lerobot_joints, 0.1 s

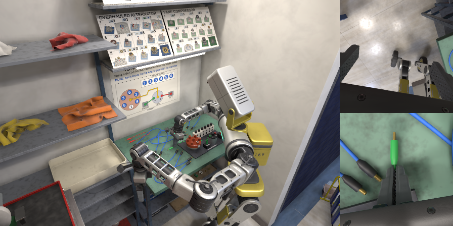R joints 18 69 -35 119 -115 75 4, 370 -306 31, 16 12 -98, 57 -82 -1, 2. L joints 106 48 -92 84 -80 101 -144, 495 278 270, 0 0 -100, 0 -100 0, 110. Torso joints 410. Base. Camera 342 911 1043, 4 -86 -52, -100 -5 -1
{"right_j1.pos": 18.2, "right_j2.pos": 69.4, "right_j3.pos": -34.5, "right_j4.pos": 118.9, "right_j5.pos": -114.8, "right_j6.pos": 75.4, "right_j7.pos": 4.1, "right_grip.pos": 2, "left_j1.pos": 105.7, "left_j2.pos": 47.9, "left_j3.pos": -92.0, "left_j4.pos": 83.6, "left_j5.pos": -80.5, "left_j6.pos": 100.8, "left_j7.pos": -143.5, "left_grip.pos": 100, "t1.pos": 410.2, "forward.pos": 0.0, "left.pos": 0.0, "turn_left.pos": 0.0}

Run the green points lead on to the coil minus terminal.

{"right_j1.pos": 18.0, "right_j2.pos": 69.3, "right_j3.pos": -34.8, "right_j4.pos": 119.0, "right_j5.pos": -115.6, "right_j6.pos": 75.3, "right_j7.pos": 4.4, "right_grip.pos": 16, "left_j1.pos": 105.7, "left_j2.pos": 47.9, "left_j3.pos": -92.0, "left_j4.pos": 83.6, "left_j5.pos": -80.5, "left_j6.pos": 100.8, "left_j7.pos": -143.5, "left_grip.pos": 100, "t1.pos": 410.2, "forward.pos": -0.1, "left.pos": 0.1, "turn_left.pos": 0.0}
